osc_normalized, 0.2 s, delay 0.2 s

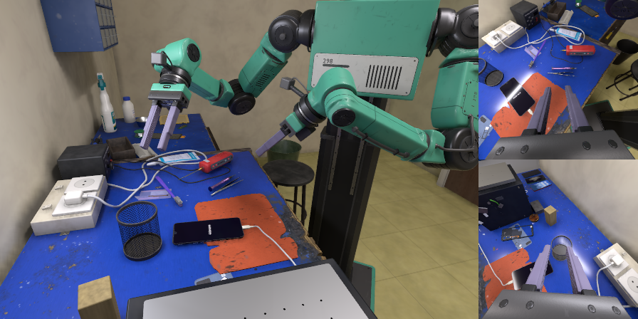R 460 -364 224, 71 10 -70, 9 -99 -5, 32. L 259 -188 168, -10 -67 -73, -99 14 0, 28. Camera 886 23 451, -82 -37 -43, -41 91 1

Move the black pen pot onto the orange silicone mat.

[0.118, -0.086, -0.157, -0.022, 0.075, -0.073, 0.30, 0.000, 0.000, 0.000, 0.000, 0.000, 0.000, 0.30]
